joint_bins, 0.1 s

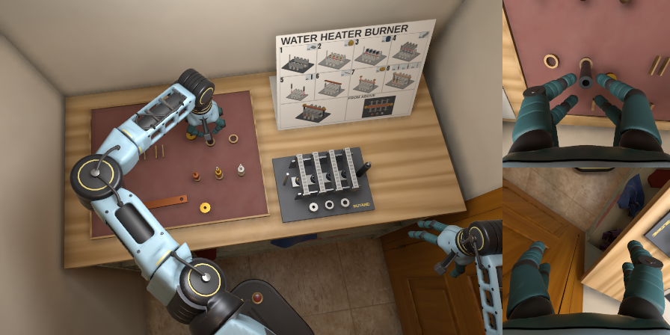R joints 77 18 -71 72 -106 100 141, 547 -77 135, 0 0 -100, 0 100 0, 112, tips 19 -66 131, 19 66 131, -19 66 131, -19 -66 131. L joints 56 98 -70 90 95 -76 -38, 355 580 88, 0 0 -100, -86 51 0, 26, tips 18 21 131, 19 -21 131, -19 -21 131, -19 21 131. Torso joints 714. Base. Camera 150 175 1077, 21 22 -95, 73 -68 0

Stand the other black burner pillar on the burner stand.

128 128 128 128 128 128 128 255 128 128 128 128 128 128 128 128 128 128 128 128 128 128 128 128 128 128 128 38 128 128 128 128 128 128 128 128 128 128 128 128 128 128 128 128
